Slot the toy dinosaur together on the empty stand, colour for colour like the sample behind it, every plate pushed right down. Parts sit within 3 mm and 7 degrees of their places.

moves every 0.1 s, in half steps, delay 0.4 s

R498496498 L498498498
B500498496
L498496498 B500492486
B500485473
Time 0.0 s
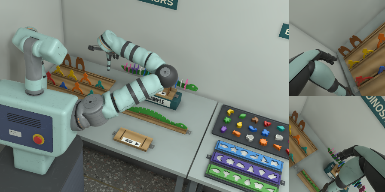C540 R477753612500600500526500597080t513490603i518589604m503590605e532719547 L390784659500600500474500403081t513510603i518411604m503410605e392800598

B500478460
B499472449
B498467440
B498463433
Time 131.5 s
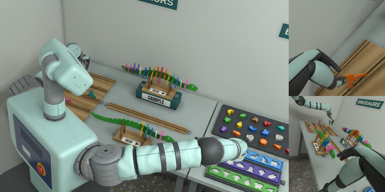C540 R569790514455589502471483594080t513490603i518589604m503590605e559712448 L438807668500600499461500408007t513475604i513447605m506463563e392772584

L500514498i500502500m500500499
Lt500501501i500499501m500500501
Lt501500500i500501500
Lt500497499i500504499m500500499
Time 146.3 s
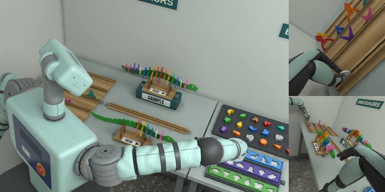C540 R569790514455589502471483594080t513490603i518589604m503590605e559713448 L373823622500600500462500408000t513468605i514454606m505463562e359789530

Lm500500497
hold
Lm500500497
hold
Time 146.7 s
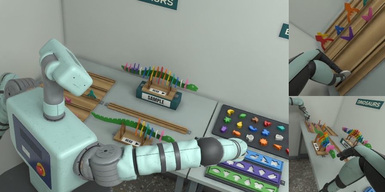C540 R569790514455589502471483594080t513490603i518589604m503590605e559713448 L373823622500600500462500408000t513468605i514455606m505463560e359789530

L498494498
L498480498
L502466498
L511458492500504500500e491494505
L522452487500512500500e489492506
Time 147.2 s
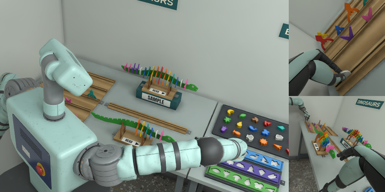C540 R569790514455589502471483594080t513490603i518589604m503590605e559713448 L373823622500600500462500408000t513468604i514455606m505463557e359789530

L546450480500520500500
L567450473500528500500
L580454467500534500500
L586460464498538500500e492490519
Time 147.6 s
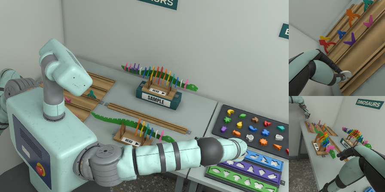C540 R568790514455589502471483594080t513490603i518589604m503590605e559713448 L375815621499600501458500409000t513468604i514456606m505463556e356788531

L590466464498538498500
L590472464498538498500
L590474462498540500500e503494536
L592476462500540500500e511496541
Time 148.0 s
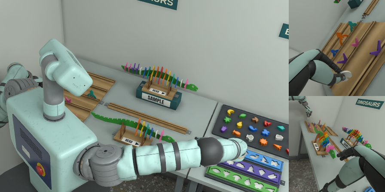C540 R569790514455589502471483594080t513490603i518589604m503590605e559713448 L390806616499600501440500420000t513468604i514456606m505463556e353785532

L590478464500538498500e514496545
L590480464498538498500e519496552
L592482462498540498500e528498557
L590484462500540498500e534498556
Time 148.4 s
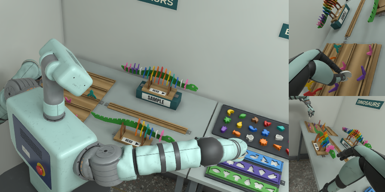C540 R569790514455589502471483594080t513490603i518589604m503590605e559713448 L410800608498600500420499441000t513468604i514456606m505463556e353784538

L590486464500538498500e542498559
L590488464498538500500e550498560
L592488464498538500500e560500559
L592490464498538498500e568502554
